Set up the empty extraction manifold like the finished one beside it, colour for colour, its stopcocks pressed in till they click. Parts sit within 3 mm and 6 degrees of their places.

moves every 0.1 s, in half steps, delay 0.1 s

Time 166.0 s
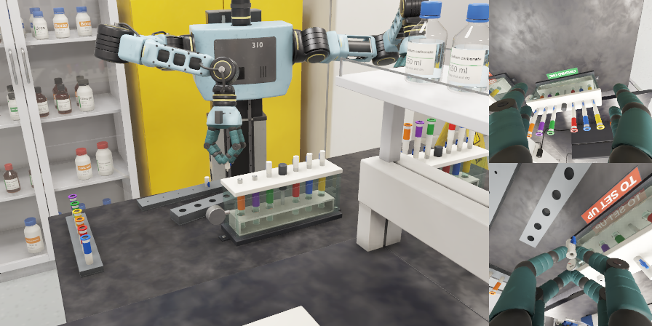C522 R488610530498597474597496477005t519490629i519512630m481505628r481496627e417542566 L625579594505597474598500519112t519566631i519434631m481434631r481566631e622567672

R546474453500420500500e526504490
R549472453499420499500e530504489
R549472453499420499500e535506488
R549472453499420499500
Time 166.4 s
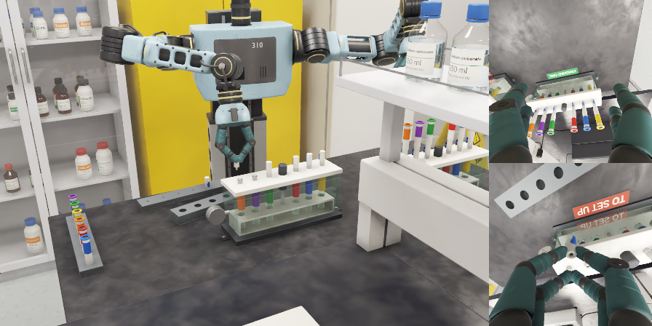C522 R496606522509597477598496522006t519490629i519512630m481506628r481496627e421543564 L625579594505597474598500519112t519566631i519434631m481434631r481566631e622567672

R549474453499424499500
R546478456499430499500
R537490464499446499500
R527500473497462500500
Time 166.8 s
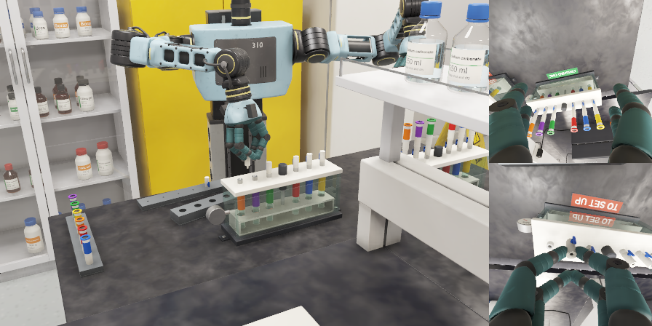C522 R505602514518597483579495561006t519490629i519512630m481506628r481496627e428545562 L625579594505597474598500519112t519566631i519434631m481434631r481566631e622567672

R515504487497478500500
hold
R500500500499496499500
Rt499523487i499461470m500469477r500530477
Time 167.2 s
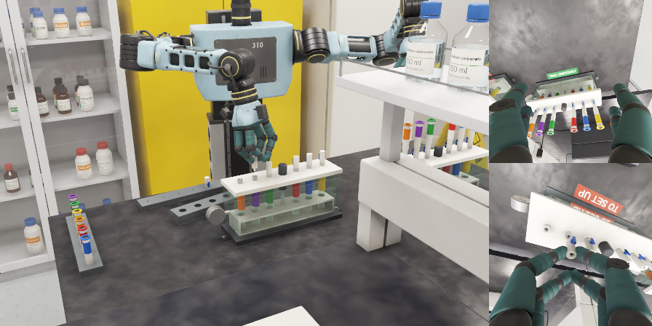C522 R509602511521597486568496573006t519490629i519512630m481506628r481496627e433547561 L625579594505597474598500519112t519566631i519434631m481434631r481566631e622567672

hold
hold
R497504500
R496510498
